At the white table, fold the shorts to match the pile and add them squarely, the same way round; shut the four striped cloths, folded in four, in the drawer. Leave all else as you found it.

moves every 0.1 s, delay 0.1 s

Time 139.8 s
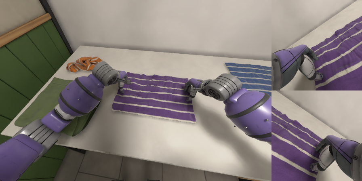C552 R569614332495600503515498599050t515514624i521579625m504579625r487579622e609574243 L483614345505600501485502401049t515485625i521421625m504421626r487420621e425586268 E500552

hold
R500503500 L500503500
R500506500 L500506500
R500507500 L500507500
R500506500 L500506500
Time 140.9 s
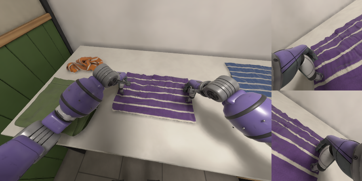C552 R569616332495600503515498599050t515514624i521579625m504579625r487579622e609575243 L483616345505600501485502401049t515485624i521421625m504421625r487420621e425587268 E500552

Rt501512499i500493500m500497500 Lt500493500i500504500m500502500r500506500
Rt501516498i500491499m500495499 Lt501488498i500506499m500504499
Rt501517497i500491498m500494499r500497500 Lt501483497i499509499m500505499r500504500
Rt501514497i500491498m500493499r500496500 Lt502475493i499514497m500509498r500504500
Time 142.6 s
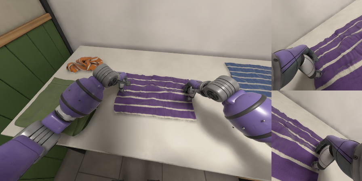C552 R569616332495600503515498599035t515522624i521572625m504572625r487572622e609575243 L483616345506600501485502401034t515477625i521428626m504429626r487428622e425587268 E500552

Rt503530490i499484496m500491497r500495500 Lt501482496i500508498m500505499
Rt501516495i500491498m500494499r500496500 Lt501489497r500503500
Rt499500501i500499500r500496500 Lt500498500i500502500m500503500r500503500
Rt499495503i500500501m500500501r500497500 Lt500503501r500503500
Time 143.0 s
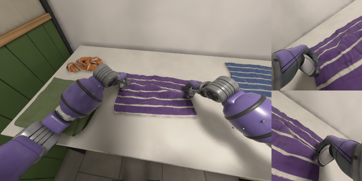C552 R569616332495600503515498599002t517545618i520559623m504563623r487565622e609575242 L483616345505600501485502401010t516461621i521437624m504434624r487435622e425587268 E500552

Rt499493503i500502501m500501501r500499500 Lt499504502i500499501
Rt499487504i501505502m500501502r500502500 Lt500500501i500501500m500502501r500503500
Rt499495502i500503501m500502501r500498500 Lt501491498i500506499m500504500
Rt500505500i500498500m500500501 Lt502483494i499511497m501506499r500502500
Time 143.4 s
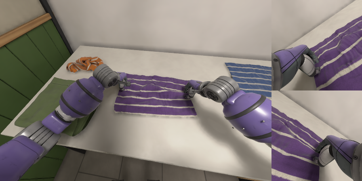C552 R569616332495600503515498599010t516537622i521561624m504563624r487563622e609575242 L483616345506600501485502401012t516464622i521437624m504436624r487438622e425587268 E500552

Rt502518494i499490497m500497499 Lt503474487i499516494m501510497r500502500
Rt503528487i499483494m501492498r500498500 Lt502481491i499512495r500503500
Rt502521490i500488495r500498500 Lt501487495i500510497m500505499
Rt502514494i500490497m500496500r500498500 Lt500492497i500508497m500503499r500503500
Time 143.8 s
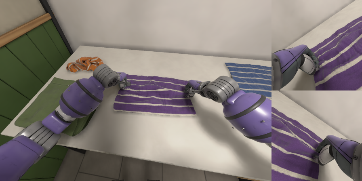C552 R569616332495600503515498599000t516545621i520558624m504560623r487560622e609575242 L483616345506600501485502401000t517454620i520442624m505442623r487441622e425587267 E500552

Rt503523488i500484494m500494498r500498500 Lt501486493i500513495m500506498r500503500
Rr500498500 Lt501488494i500512496
Rt504527484i499480491m500492497r500498500 Lt502478488i499518493m500509497
Rt505527484i498479491m500491497r500498500 Lt503474484i499520491m500510496r500501500
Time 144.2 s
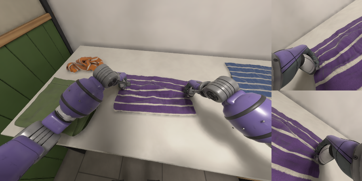C552 R569616332495600503515498599000t515547620i522558624m504558623r487558622e609575242 L483616345506600501485502401000t517454620i521443624m504443624r487445622e425587268 E500552

Rt505527484r500498500 Lt503475485i499518491m501510496r500501500
Rt505527483m501490496r500498500 Li501519491
Rt506527483i497479490m501490496r500498500 Lr500501500
Lt504476485i499521490m500511495r500502500
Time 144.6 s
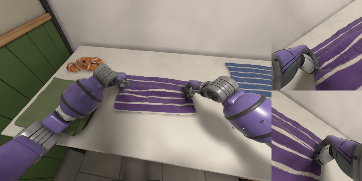C552 R569616332495600503515498599000t514549620i522557624m504558624r487555622e609575242 L483616345505600501485502401000t517450619i521444624m504443624r487446622e425587268 E500552

Lm500512495
hold
hold
Lt504476485
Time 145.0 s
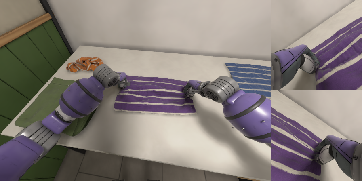C552 R569616332495600503515498599000t514549620i523557624m504558624r487554622e609575243 L483616345506600501485502401000t517448619i521443625m503446624r487448622e425587268 E500552

hold
Li499522489
Li499523489r500501500
Lt503482490i499519492m501508497
L500501500498500500500t501488494i499515494m501506498
L500501499496500501500t501490496i499514495m501505498r500499500
L500500499495500501500t499500500i498508497m501501499r500497500
L500500499495500501500t498514504i499499499m500494500r500491500
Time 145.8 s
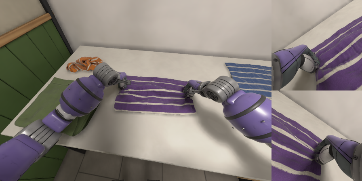C552 R569616332495600503515498599000t514549620i523557624m504558624r487554622e609575242 L483616344505600498485499401000t517449619i522443625m504446624r487448622e426586268 E500552

L501500499494500501500t498519505i499496500m500493501r500491500
L500500499t498520505m500492502r500493500
L500500499498500500500t499513502i500494501m500491502r500495500
L499500498i500495500m500491501r500495500
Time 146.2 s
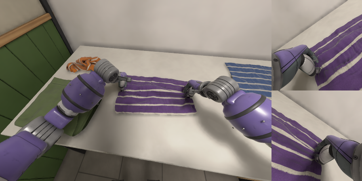C552 R569616332495600503515498599000t514549620i523557624m504558624r487554622e609575242 L483616344504600491485492401013t515468624i521439625m504440625r487438621e427585271 E500552

L499501498t500503500i500494500m500490501r500495500
Rt506528483 L500501497t500502500m500492501
L500501497t500504500i500496500m500491501r500496500
L500502498501500500500t500503500m500492501
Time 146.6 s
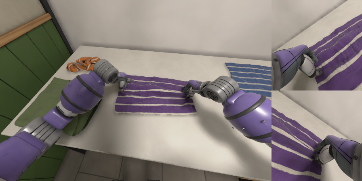C552 R569616332495600503515498599000t514549620i523557624m504558624r487554622e609575243 L483616342504600491485492401025t515473625i521433625m504432625r487433621e427585270 E500552

Ri496478490m501489496r500499500 L500503499505500499500
L500503499507500499500
Rm500489495 L500503499508500499500e492504490
Rt506529482m500488495 L500503499507500499500m500497502
